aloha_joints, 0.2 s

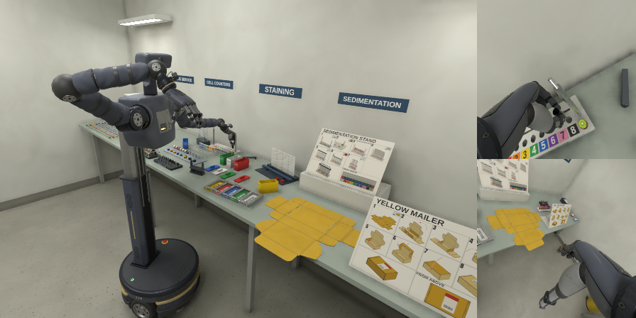R joints 9 120 21 118 110 -69 37, 424 -329 533, 0 0 -100, 100 0 0, 96, tips 15 -12 123, 21 106 124, 4 106 125, -13 107 122, -28 104 102. L joints -31 51 47 68 54 -48 21, 273 796 92, 14 -8 -99, -46 -89 0, 4, tips 16 -33 124, 16 -58 125, 7 -45 62, -10 -43 56, -22 -42 51. Torso joints 812. Base. Camera 901 -1254 777, -25 90 -36, 96 28 2
[-0.543, 0.896, 0.819, 1.181, 0.935, -0.835, 0.362, 0.04, 0.016, -0.033, 0.124, 0.016, -0.058, 0.125, 0.007, -0.045, 0.062, -0.010, -0.043, 0.056, -0.022, -0.042, 0.051, 0.161, 2.097, 0.359, 2.065, 1.912, -1.204, 0.651, 1.00, 0.015, -0.012, 0.123, 0.021, 0.106, 0.124, 0.004, 0.106, 0.125, -0.013, 0.107, 0.122, -0.028, 0.104, 0.102, 0.812, 0.000, 0.000, 0.000]

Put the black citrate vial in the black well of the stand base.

[-0.507, 0.896, 0.777, 1.141, 0.926, -0.802, 0.352, 0.00, 0.017, -0.043, 0.122, 0.018, -0.048, 0.122, 0.007, -0.045, 0.063, -0.010, -0.043, 0.056, -0.022, -0.042, 0.050, 0.163, 2.096, 0.359, 2.065, 1.911, -1.205, 0.650, 1.00, 0.015, -0.012, 0.123, 0.021, 0.106, 0.124, 0.004, 0.106, 0.125, -0.013, 0.107, 0.122, -0.028, 0.104, 0.102, 0.812, 0.000, 0.000, 0.000]
